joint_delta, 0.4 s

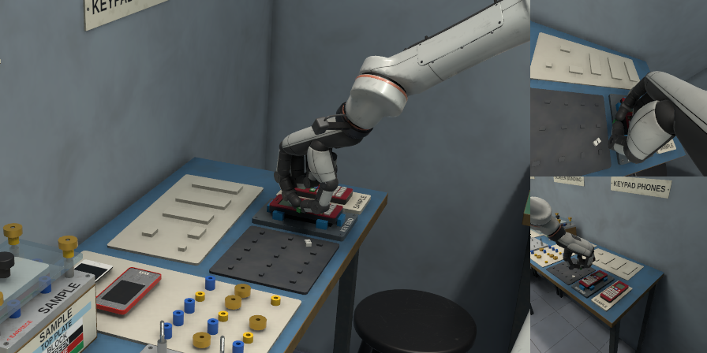R joints 0 0 125 -39 27 46, 593 -21 55, 1 5 -100, 91 -42 -1, 0, tips 24 53 155, 26 79 157, 9 63 92, -15 59 82, -31 58 74. Torso joints 425. Base. Camera 42 1292 705, 40 -83 -38, -89 -45 5

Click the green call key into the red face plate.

R569514490780426143500t501505498i501496498m500500501r500500500l501500500 B500500500
